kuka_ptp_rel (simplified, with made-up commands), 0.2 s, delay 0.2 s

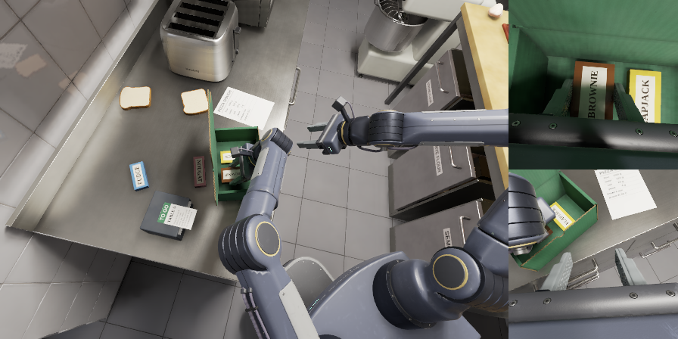R joints 48 32 57 113 99 -26 37, 546 -200 189, 63 24 -74, 36 -93 0, 58. L joints -14 83 32 52 94 -84 119, 628 12 34, 27 47 -84, 86 -51 0, 54. Torso joints 576. Base. Camera 360 193 783, 29 -30 -91, -60 -80 7

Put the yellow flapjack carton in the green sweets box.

R: PTP_REL {A1 -0.06, A2 0.07, A3 -0.03, A4 -0.06, A5 -0.02, A6 -0.04, A7 -0.01}
L: PTP_REL {A1 0.00, A2 0.78, A3 -0.24, A4 -0.51, A5 -0.15, A6 0.31, A7 0.08}
L: GRIP(64.9)
